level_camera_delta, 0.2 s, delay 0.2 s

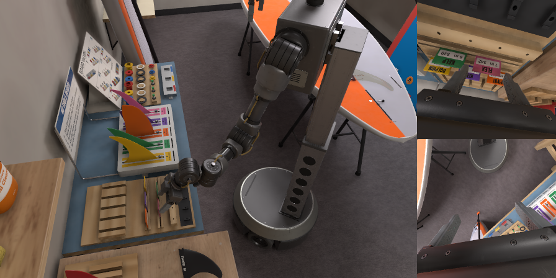R 200 598 1317, 0 100 0, -46 0 -89, 110. L -198 1041 641, -56 83 -9, 17 0 -99, 70. Base. Camera 1105, -1 73 68, 100 1 0

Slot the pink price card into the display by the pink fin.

R500500500 L491524497500500500500 B500500500
